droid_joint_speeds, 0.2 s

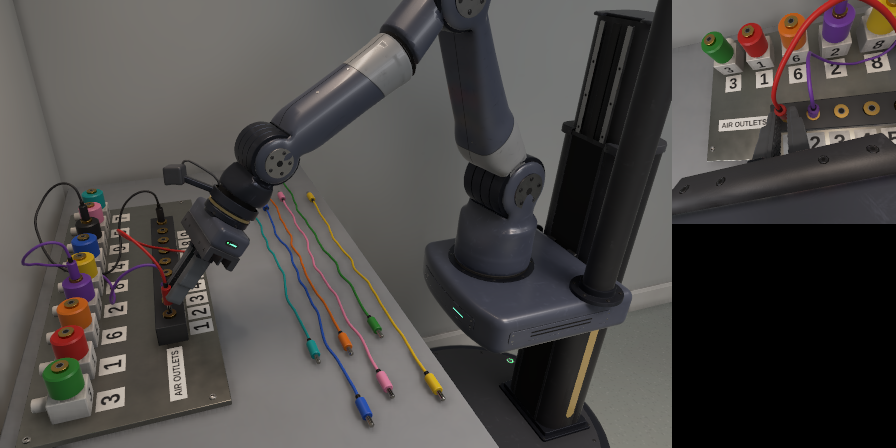R joints -12 33 84 -2 22 4, 650 126 76, 63 12 -76, 18 -98 -1, 11. Torso joints 354. Base. Camera 625 751 498, -27 -84 -48, -95 31 0

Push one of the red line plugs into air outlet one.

[0.00, 0.06, 0.04, -0.01, -0.10, 0.01, 1.00, 0.000, 0.000, 0.000, 0.00]
